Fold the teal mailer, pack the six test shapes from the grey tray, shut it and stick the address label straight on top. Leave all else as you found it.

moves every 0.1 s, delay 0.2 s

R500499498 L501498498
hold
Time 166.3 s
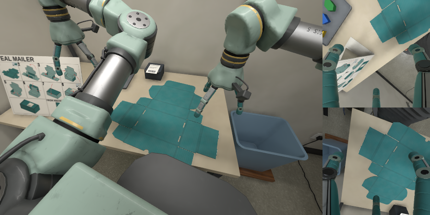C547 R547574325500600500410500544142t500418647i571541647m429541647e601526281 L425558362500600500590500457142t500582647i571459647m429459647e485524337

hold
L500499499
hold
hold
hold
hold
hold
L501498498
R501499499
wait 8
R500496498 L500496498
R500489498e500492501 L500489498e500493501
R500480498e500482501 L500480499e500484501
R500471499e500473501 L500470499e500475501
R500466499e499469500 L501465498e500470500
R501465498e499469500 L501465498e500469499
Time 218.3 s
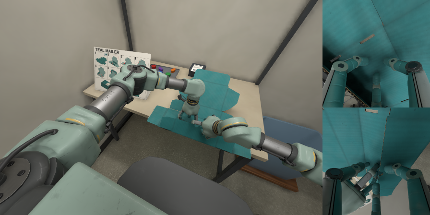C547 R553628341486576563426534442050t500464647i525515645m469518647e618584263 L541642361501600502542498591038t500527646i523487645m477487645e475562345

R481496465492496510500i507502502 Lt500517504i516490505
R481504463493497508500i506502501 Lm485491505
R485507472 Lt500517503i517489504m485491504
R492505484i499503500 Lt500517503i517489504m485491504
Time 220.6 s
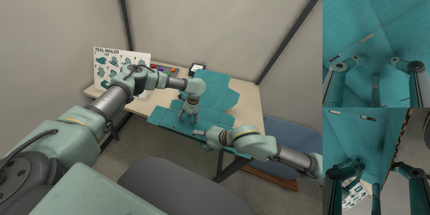C547 R552632324473583549424513437055t500464647i531517646m469518647e624583254 L541642361501600501542499591047t500533648i527484647m474483647e475562345

R534501488479508497500 Li517491505
R534499487479509497500 Lt500497500
R533499486479508496500 Lt500496499
R533500486480509496500 Li517491504m483498503
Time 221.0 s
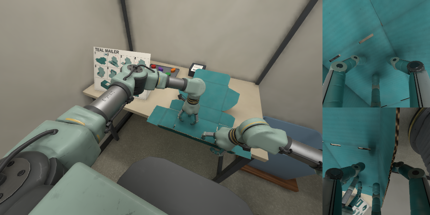C547 R564634319479592532418501442055t500464647i531517646m469518647e627575253 L541642361501600501542499591047t500533648i526484647m474484647e475562345

R531501486481508495500 Lt500497499i517491504
R529502486482508495500 Lt500500499
R524499495486503496500 Lt500501500
R520494512492495497500
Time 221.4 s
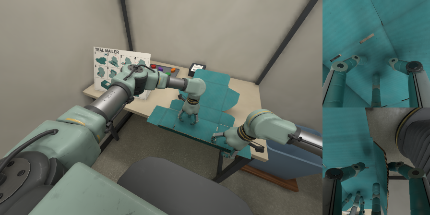C547 R574635314485598513413493451055t500464647i531517646m469518647e629568254 L541642360500600500542500591044t500529646i526485647m474485647e476562345

R513490529498486499500
R504488540501480500500 Lm483497503
R492489543501478501500
R481491541501477502500
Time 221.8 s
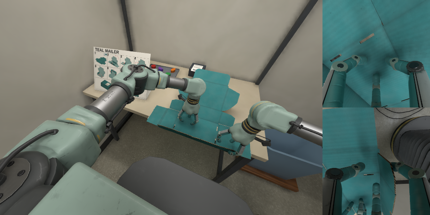C547 R580633320486599505419492443056t500464647i532518646m469518647e626565259 L541642360500600500542500591044t500530647i526485647m474485647e476562345

R470495536500477503500i497499500
R463499528499477503500
R458503518498477504500i496500500
R456507509497477505500i496500500
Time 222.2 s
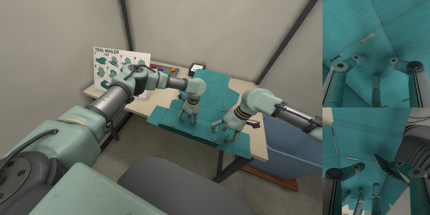C547 R572631332482598501436490424056t500464647i533517647m469518647e617566270 L541642360500600500542500591044t500530647i526485647m474485646e476562345

R457510500497478507500
R459513492496478508500 Li517490504
R467511489496482507500i497501500
R478508491497488505500
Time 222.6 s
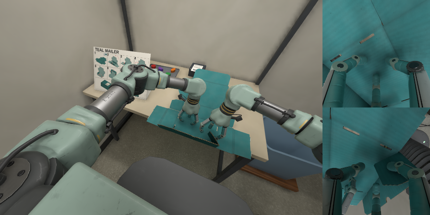C547 R559633333476597493459483410055t500464647i531517647m469518647e609570278 L541642360500600500542500591044t500530647i526485647m474485646e476562345

hold
hold
R503498502501502499500i500501500
R511495506502507497500
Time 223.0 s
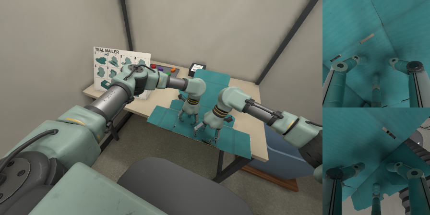C547 R553635330473596487469479407054t500464647i529517647m469518647e606572279 L541642360500600500542500591044t500530647i526485647m474485646e476562345

R520491510503512495500i501501500
R526490510503515495500 Li517489503
R529490508503516495500
R532491504503517495500i502501500
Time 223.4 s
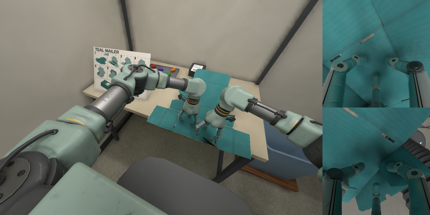C547 R558633333476597492459483410054t500464647i529518647m469518647e609570278 L541642360500600500542500591044t500530647i526485646m474485646e476562345

R530486500503514496500
R525474497502509497500i501500500 Li517490504
R520460499501506499500
R515449504502507501500 Lm484498504
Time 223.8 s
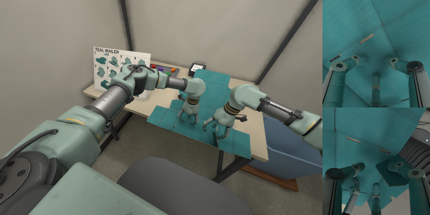C547 R568629333480598499444488418055t500464647i531518647m469518647e614566273 L541642360501600500542500591045t500530646i526485646m474484646e475562345

R520452512503509502500
R532469520504511503500
R545490526504512504500 Li517490505
R553505529504512504500
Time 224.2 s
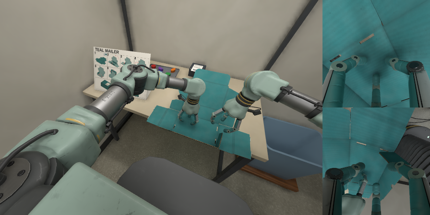C547 R575614336479598504438490423055t500464647i531518647m469518647e618557271 L541642360501600500542500591045t500530646i526485646m474485646e476562345

R555512530504512504500 Lt500501501
R554518530505511504500 Lm484498504
R549526529505511505500
R539539525505512505500
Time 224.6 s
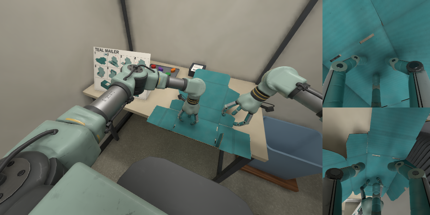C547 R592617346475596511428490431055t500464647i531518647m469518647e619561270 L541642360500600500542500591044t500530647i526485646m474485646e475562345

R526549520504512505500 Lm484499504
R509553514504511504500
R495546510504510504500
R483530508503508503500
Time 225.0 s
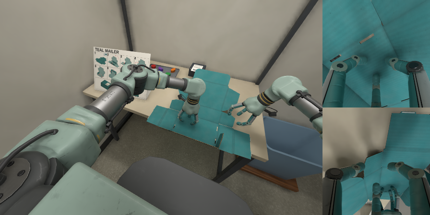C547 R603630353471594519421488441055t500464647i531518647m469518647e615570272 L541642360500600500542500591044t500530647i526485646m474485647e475562345

R479511504500507501500
R480495498494506497500e497489506
R481484491488506493500e496478510
R480477487485507489500
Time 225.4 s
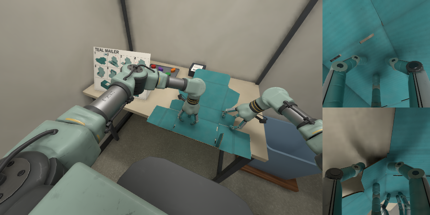C547 R597637354471593522416487447055t500464647i531518647m469518647e613574272 L541642360500600500542500591044t500530647i526485646m474485647e475562345

R474475488485509488500
R467476491487510488500t500501500
R461481498490512489500
R456488506493513492500t500502499
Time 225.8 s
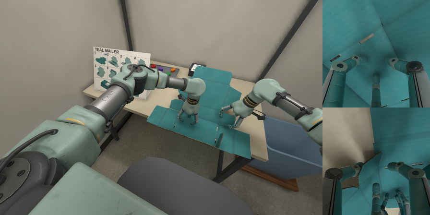C547 R590630350484598509410490457056t500463647i531518647m469518647e612565276 L541642360500600500542500591044t500530647i526485646m474485647e475562345

R455497515496514495500 Lt500502500
R457507521498514498500t500503499
R463517525501514500500 Lm484499504
R470526526503512502500 Lt500501500
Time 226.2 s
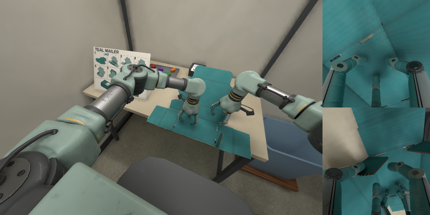C547 R577628354492600505404494472056t500464646i531518647m469518647e602561285 L541642360500600500542500591045t500530647i526485646m474485647e476562345

R479526523505509502500 Li517489505
R488519515
hold
Lt500499500
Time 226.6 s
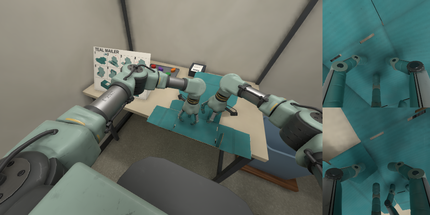C547 R569635361492599509402493483054t500465646i531518647m469518647e593566289 L541642360500600500542500591045t500531647i526485647m474485647e476562345

R503495497499499500500t500500501 Li517488504
R508485489497496499500
R516477481496493498500
R523474476496490499500t500499500e526482489
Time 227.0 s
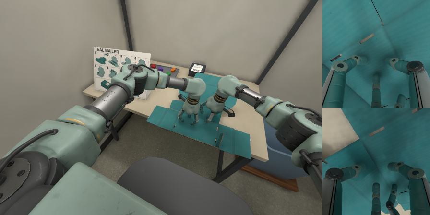C547 R569635361492599509402493482054t500466647i531518647m469518647e594566289 L541642360500600500542500591044t500530646i526485647m474485647e476562345

R525479478497491499500e525484488
R518487486498493500500t500499500
hold
Li517488504
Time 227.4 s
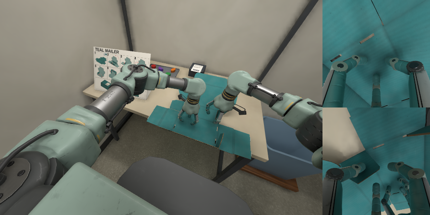C547 R576628354493600505404494473055t500465647i531518647m469518647e602560285 L541642360500600500542500591044t500530646i526485647m474485647e476562345

hold
hold
R506482501 L496504497t500506500i523484503m479495503
R512465501t500499500 L496489498i524484502m478494502
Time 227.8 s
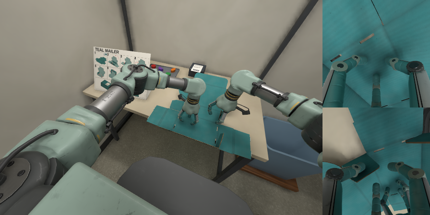C547 R577627353492600504404494472055t500465647i531518647m469518647e602560284 L541642360500600500542500591044t500530646i526485647m474485647e476562345

R515447497 L494470502i524483502m477493502
R510445490 L493451506t500501500e490466504
R500460478500496499500 L491437509501496499500i491506499m507500499
R489482469499492498500 L486436507500492498500i484512498m515502498
